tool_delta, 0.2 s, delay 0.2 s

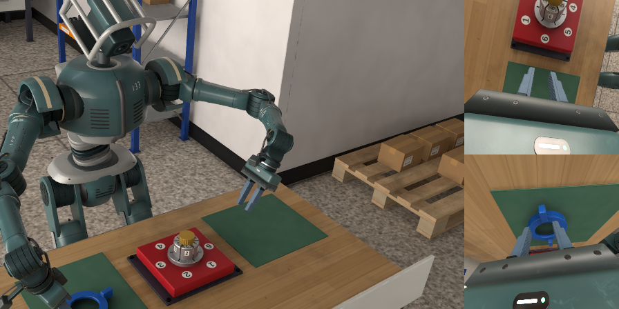R -302 1007 1006, 27 91 31, -75 0 66, 44. L 129 926 1388, -39 87 -30, -60 0 80, 29. Base. Camera 1071, 5 48 87, 100 -10 0

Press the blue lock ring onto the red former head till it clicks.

R510505510501501501482 L500500500 B500500500
